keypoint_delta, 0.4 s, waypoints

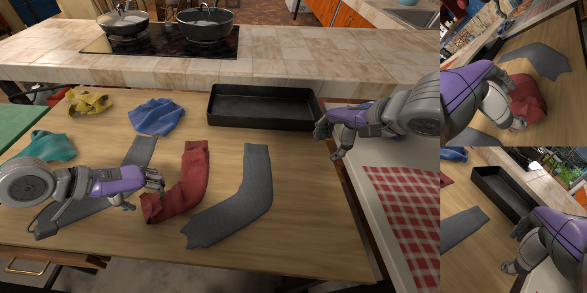R 260 352 312, 0 100 0, -19 0 98, 50, tips 15 15 124, 21 79 125, 4 80 125, -13 80 122. L -183 443 217, 16 98 8, -86 18 -48, 59, tips 15 -10 125, 21 -84 125, 4 -84 125, -13 -84 122. Base. Head 0 49. Camera 1305, 0 75 66, 100 0 0

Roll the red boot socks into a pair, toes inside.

R500500500499500504501500496t500500500i500500500m500500500r500500500 L506504505491500500503501498t500500500i500500500m500500500r500500500 B500500500 E500500
